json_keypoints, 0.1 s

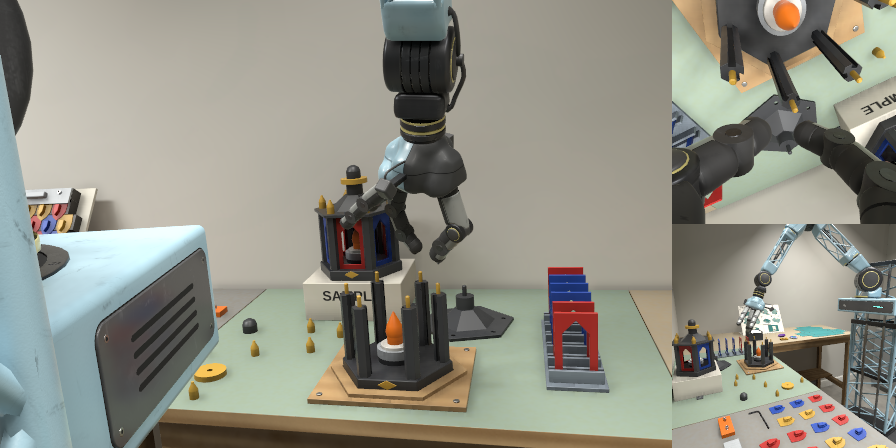R 723 -255 195, 35 3 -94, 55 80 23, 17, tips 0 -22 175, 30 124 157, 0 18 178, -30 125 157. Camera -205 -253 423, 97 13 -20, 12 -99 -8
{"arm": {"points": [680.5, -258.1, 307.7, 712.6, -269.2, 191.2, 732.8, -240.0, 199.7], "thumb": [0.0, -21.9, 175.5], "index": [30.3, 124.2, 157.2], "middle": [0.0, 17.9, 177.9], "ring": [-30.3, 125.0, 156.6]}}

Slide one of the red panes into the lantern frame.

{"arm": {"points": [704.6, -286.9, 302.8, 732.6, -299.1, 185.8, 753.3, -277.8, 192.5], "thumb": [0.0, -17.9, 174.5], "index": [30.3, 122.2, 158.2], "middle": [0.0, 11.9, 175.9], "ring": [-30.3, 123.0, 158.6]}}
